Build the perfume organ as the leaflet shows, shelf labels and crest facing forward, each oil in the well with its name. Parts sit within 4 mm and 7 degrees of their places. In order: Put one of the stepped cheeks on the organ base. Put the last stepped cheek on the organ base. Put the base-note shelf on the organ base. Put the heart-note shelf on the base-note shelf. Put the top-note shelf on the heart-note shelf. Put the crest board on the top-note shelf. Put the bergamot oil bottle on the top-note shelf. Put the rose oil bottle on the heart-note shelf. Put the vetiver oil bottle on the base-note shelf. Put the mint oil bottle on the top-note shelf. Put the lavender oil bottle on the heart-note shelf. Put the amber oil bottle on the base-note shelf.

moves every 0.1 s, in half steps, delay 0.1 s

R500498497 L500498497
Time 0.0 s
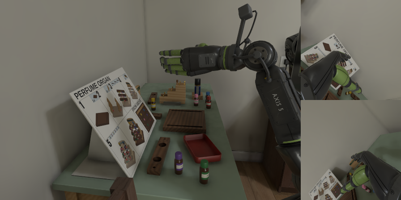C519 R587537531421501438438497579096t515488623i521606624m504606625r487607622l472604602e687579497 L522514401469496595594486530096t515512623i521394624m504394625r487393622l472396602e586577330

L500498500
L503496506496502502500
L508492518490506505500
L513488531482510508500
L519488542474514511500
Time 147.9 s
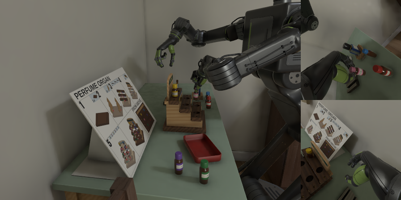C519 R518537503503598479402498478032t515523624i524570626m506570626r490540566l479539560e577512582 L560576517468591527475519405014t515467624i523438625m507438624r490460560l479460554e558533406

Ll500499498
L503498497t501491497
Lr499499499l500499499
hold
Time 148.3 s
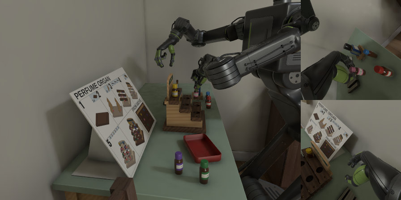C519 R518537503503598479402498478032t515523624i524570626m506570626r490540566l479539560e577512582 L561575517468591527475519405014t515467624i523438625m507438624r490459557l478459552e558533406

Lt501491498i499506498r499498499
hold
L501486499
L500464497t501492498i500505499
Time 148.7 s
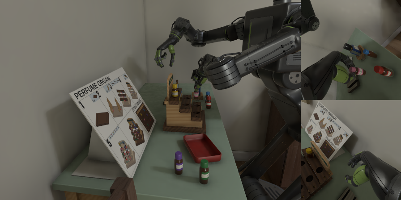C519 R518537503503598479402498478032t515523624i524570626m506570626r490540566l479539560e577512582 L561575517468591527475519405014t515467624i523438625m507438624r490458556l478458551e558533406

L497442486
L489428462499502499500
L478430439499504499500t501493498
L470442418500504497500m499502499
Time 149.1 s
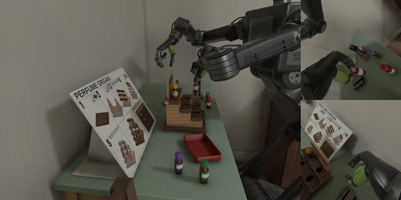C519 R518537503503598479402498478032t515523624i524570626m506570626r490540566l479539560e577512582 L558563511468591527474519405014t515467624i524438626m507438625r490457556l478458551e555526403

L465456405498506496500
L462466400498506496500
L462474400498506496500i499504499m500502500r500500501
L463480398497506497500
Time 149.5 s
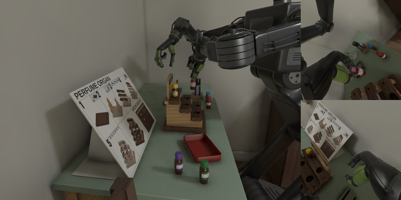C519 R517537503503598479402498478032t515523624i524570626m506570626r490540566l479539560e577512582 L550554491472592527471519406014t515467624i524438626m506438624r490457556l478458551e556513383

L462484397497506497500
L462486397498506496500
L462488400498506496500
L462492400497506497500e542502449
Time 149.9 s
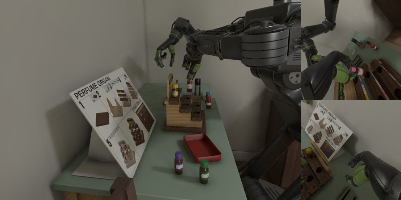C519 R518537503503598479402498478032t515523624i524570626m506570626r490540566l479539560e577512582 L541551469475593527467518407014t515467624i524438626m506438625r490458557l478458551e565510365

L467500409497504497500e538500456
L476516434498504496500
L486526460
L495530482
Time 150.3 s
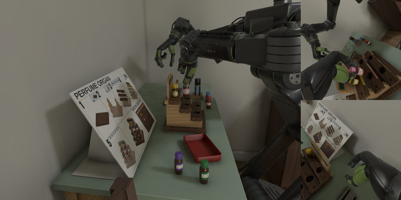C519 R518537503503598480402498478032t515523624i524570626m506570626r490540566l479539560e577513582 L535552452478594527464518408014t515467624i524438626m506438625r490458557l478458551e573511355

L501524496
Lt500494498i499505498l500500501
hold
L501498499
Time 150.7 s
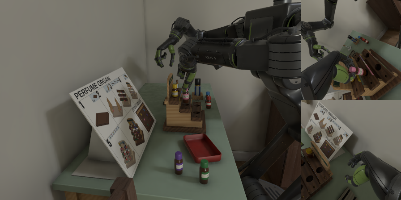C519 R517537503503598480402498478032t515523624i524570626m506570626r490540566l479539560e577513582 L534557451478594527464518408014t515467624i524438625m506438625r490458557l478458552e574514355

hold
hold
L504506501502500504500
L506514503503500508500
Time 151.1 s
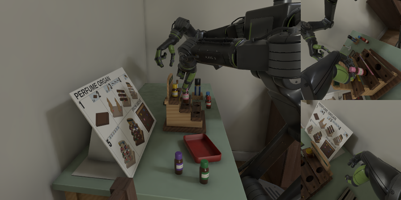C519 R518537503503598480402498478032t515523624i524570626m506570626r490540566l479539560e577513582 L534557451478594527464518408014t515467624i524438625m506438625r490458557l478458552e574514355

L506514503
L504510501502500504500
L503508500501500501500
L501508499
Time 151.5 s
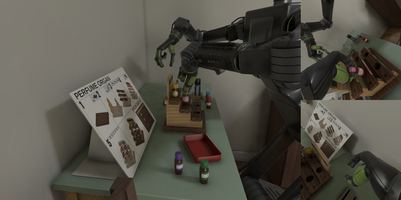C519 R518537503503598480402498478032t515523624i524570626m506570626r490540566l479539560e577513582 L534560452474592529463518409014t515467624i524438625m506438625r490458557l478458552e575516354

L501508499
L503510500
L503510500
L503508500
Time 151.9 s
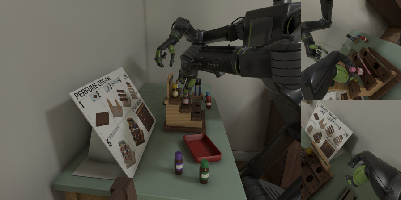C519 R518537503503598480402498478032t515523624i524570626m506570626r490540566l479539560e577513582 L534562452474592529464518409014t515467624i524438625m506438625r490458557l478458552e576517354

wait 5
Lt501497499i499502499m500501499
Lt500501500i500501500m500501500
Lt500502500i500498500m500498500
Lt500504500i500496500m500495500
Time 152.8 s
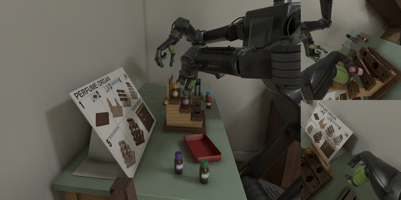C519 R518537503503598480402498478032t515523624i524570626m506570626r490540566l479539560e577513582 L534563452474592529464518409015t515468624i524438625m506438625r490458557l478458552e576518354

Lt500507500i500492500m500492500r500500502l500500501
Li500494500r500501504l501502503
Ll500501503
Lr500499504l501502505
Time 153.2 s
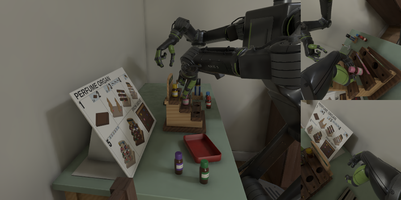C519 R517537503503598480402498478032t515523624i524570626m506570626r490540566l479539560e577513582 L534563452474592529464518409028t514474624i524431625m506431625r490458559l478459553e576518354

L503492500r500500503
L501480501
L500468500r500500501l500500502
L503462500r500501501
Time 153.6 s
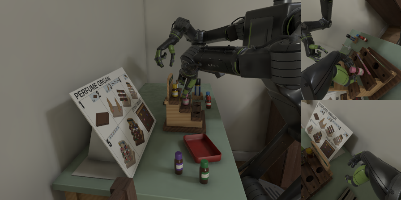C519 R518537503503598480402498478032t515523624i524570626m506570626r490540566l479539560e577513582 L534562452474592529464518409030t514475624i524430625m506430625r490458563l479461558e576517354

L504464493500494500500e502474491
L502468483501486499500r500501501
L502480472501478499500t501505500i500496500m500496500r500501501l501500500
L503496462501470496500
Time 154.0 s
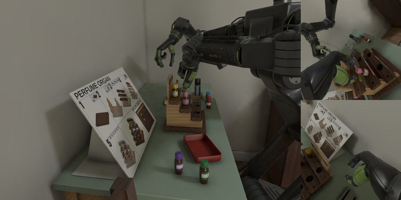C519 R517537503503598479402498478032t515523624i524570626m506570626r490540566l479539560e577512582 L534554450473592528468519407030t514476624i524430625m506430625r490459565l478461560e577513352

L505504456501466496500r500500501
L504506455503464497500r500500501
L502508456503464497500i500499500
L502510456501464499500
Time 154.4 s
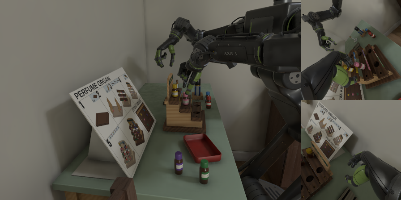C519 R518537503503598480402498478032t515523624i524570626m506570626r490540566l479539560e577512582 L534555441470593522493521402039t515480624i524426625m506426625r490460566l479461560e586510344

L502508456501464499500
L504508455503464500500
L502510456503464500500
L504510457503464500500
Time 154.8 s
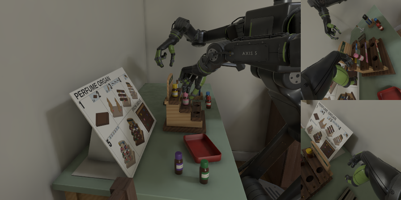C519 R518537503503598480402498478032t515523624i524570626m506570626r490540566l479539560e577513582 L534557431466593515520522405039t515480624i524426625m506426625r490460566l479461560e596509338

L502508456504462498500
L502508456504462498500
L502510456503464500500
L502508456503464500500
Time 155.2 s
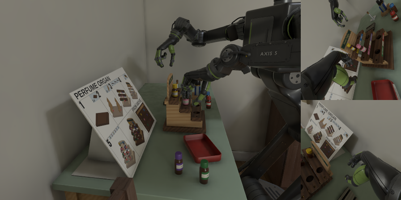C519 R518537502503598480402498478032t515523624i524570626m506570626r490540566l479539560e577513582 L534559421464593507546525415039t515480624i524426625m506426625r490460566l479461560e605510335

L502508456504464498500
L501508457503464497500
L501508457503464497500
L501508457503462497500
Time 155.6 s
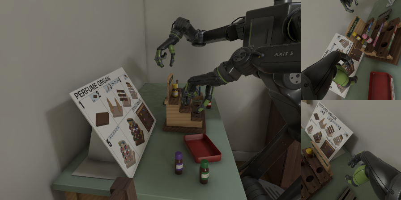C519 R518537502503598480402498478032t515523624i524570626m506570626r490540566l479539560e577513582 L534562411464593500567526431039t515480624i524426625m506426625r490460566l479461560e612511333

L501508457501462496500
L500508456500464497500
L501508457500464497500
L503508459498464496500
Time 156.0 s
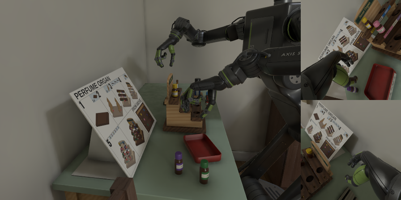C519 R518537502503598480402498478032t515523624i524570626m506570626r490540566l479539560e577513582 L534564401467594492585525453039t515480624i524426625m506426625r490460566l479461560e615511332

L501508460498464496500
L500508459497464494500
L500508459497464494500
L500508459497464494500e483502504
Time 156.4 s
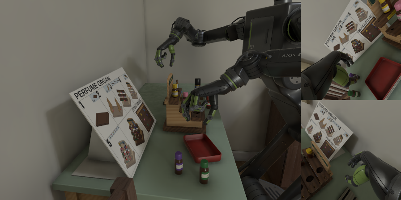C519 R518537502503598480402498478032t515523624i524570626m506570626r490540566l479539560e577513582 L534566391474595483595522478039t515480624i524426625m506426625r490460566l479461560e615512333

L500508459494464495500
L500506462493464496500
L501508460493464496500
L501508460493464496500
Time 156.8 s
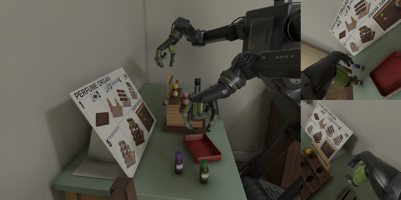C519 R518537502503598480402498478032t515523624i524570626m506570626r490540566l479539560e577513582 L533568382484595474598518504039t515480624i524426625m506426625r490460566l479461560e611513334

L500508459491464498500
L500508462490466499500
L500510459490466499500
L498510460490466499500
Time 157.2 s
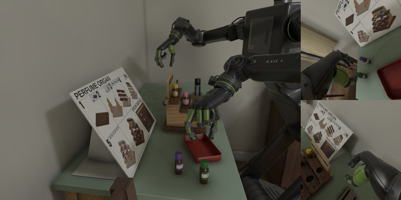C519 R518537502503598480402498478032t515523624i524570626m506570626r490540566l479539560e577513582 L533570372494594466594517530039t515480624i524426625m506426625r490460566l479461560e607517336

L500512467489470500500
L502516477492478500500
L501516487494488500500
hold
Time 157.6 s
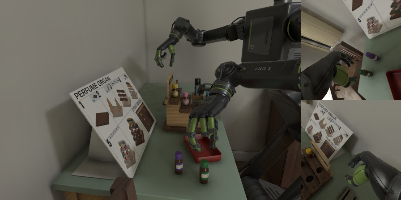C519 R517537502503598480402498478032t515523624i524570626m506570626r490540566l479539560e577513582 L533574365502591459585520548039t515480624i524426625m506426625r490460566l479461560e602521338

L503500500
hold
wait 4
L500498503
hold
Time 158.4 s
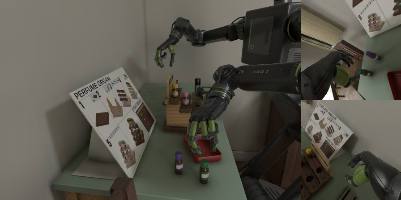C519 R518537502503598480402498478032t515523624i524570626m506570626r490540566l479539560e577513582 L533575364503591458584520550039t515480624i524426625m506426625r490460566l479461560e602521339

hold
hold
L503522500t500499500m500501500
L501544499t500494500i500502500m500503499r500500498l500500499
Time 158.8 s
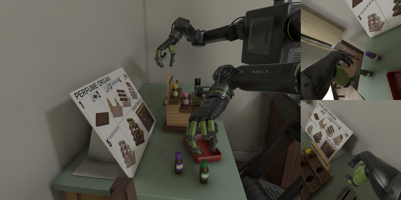C519 R518537502503598480402498478032t515523624i524570626m506570626r490540566l479539560e577513582 L533575364503591458584521550039t515480624i524426625m506426625r490460566l479461560e602522339

L501548499t500499500i499500500m500501500r500500499l500501500
L501538499t500496500i500503500m500502500l500500499e493510507
L501520501500500500500t500501500i500500501m500500501r500500501l500500501
Lt500496500i500502500m500502500r500499500l500500499
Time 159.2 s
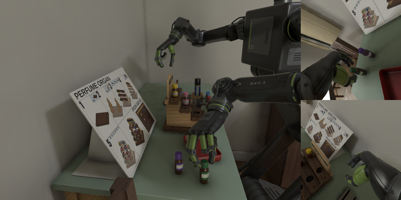C519 R518537502503598480402498478032t515523624i524570626m506570626r490540566l479539560e577512582 L533585364503591458584520550034t515477624i524427625m506428625r490460565l479461559e601525340

Lt499500500i500501500m500501500r500500501l500500501
Lt500495499i500503499m500503499r500500499l501500499
L503498500t500497500i500505500m500505500r500500501l501500501
hold
Lt500499501i500504500m500504500r500500501
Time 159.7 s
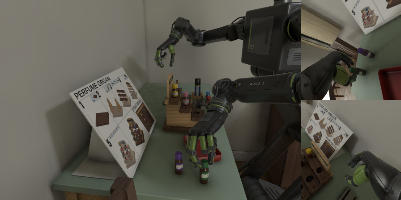C519 R518537502503598480402498478032t515523624i524570626m506570626r490540566l479539560e577512582 L533585364503591458584520550027t515473623i524430625m506431625r490460565l479461559e601525340

Lt500498501i500505500m500505500
Lt500497500
Lt500496500i500504500m500504500
Lt500495500i500505500m500505500
